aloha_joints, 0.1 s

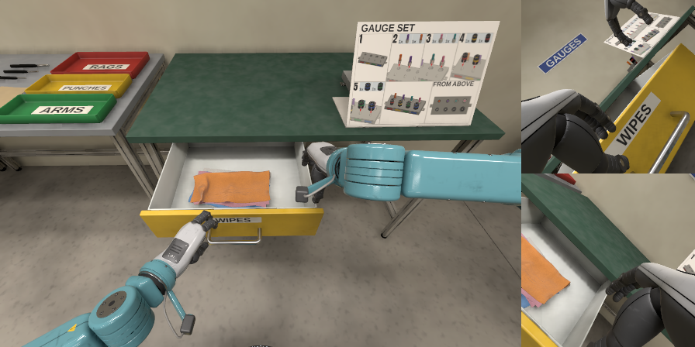R joints 85 42 -87 130 31 -85 83, 490 -116 922, 16 2 -99, 98 9 16, 81, tips 16 -1 125, 21 95 126, 4 95 126. L joints 2 45 -46 133 -38 -43 62, 405 125 816, 56 -16 -81, -74 33 -58, 36, tips 15 -21 125, 21 -72 126, 4 -72 125. Torso joints 259. Base. Head 0 49. Camera 165 0 1311, 66 0 -75, 0 -100 0
[0.042, 0.788, -0.811, 2.324, -0.660, -0.754, 1.091, 0.37, 0.015, -0.021, 0.125, 0.021, -0.072, 0.126, 0.004, -0.072, 0.125, 1.477, 0.731, -1.518, 2.261, 0.539, -1.486, 1.453, 0.85, 0.016, -0.001, 0.125, 0.021, 0.095, 0.126, 0.004, 0.095, 0.126, 0.259, 0.000, 0.000, 0.000, 0.000, 0.850]

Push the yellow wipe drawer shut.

[-0.064, 0.652, -0.784, 2.247, -0.889, -0.755, 1.193, 0.37, 0.015, -0.021, 0.125, 0.021, -0.072, 0.126, 0.004, -0.071, 0.125, 1.475, 0.731, -1.520, 2.260, 0.537, -1.485, 1.454, 0.85, 0.016, -0.001, 0.125, 0.021, 0.096, 0.126, 0.004, 0.095, 0.126, 0.260, 0.000, 0.000, 0.000, 0.001, 0.850]
